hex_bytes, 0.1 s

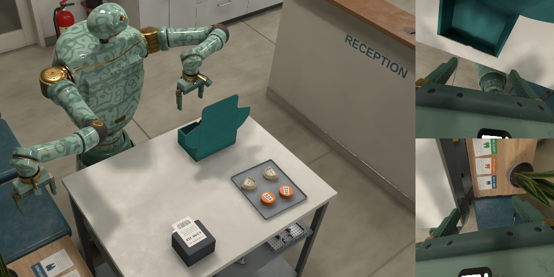R -515 1279 990, 0 100 0, -71 0 -71, 110. L -7 1240 1515, 1 100 -1, -71 0 -70, 110. Base. Camera 1466, 4 69 72, 100 -5 0

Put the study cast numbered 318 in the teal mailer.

80080080080080080000086A7E671A805891831000800800800
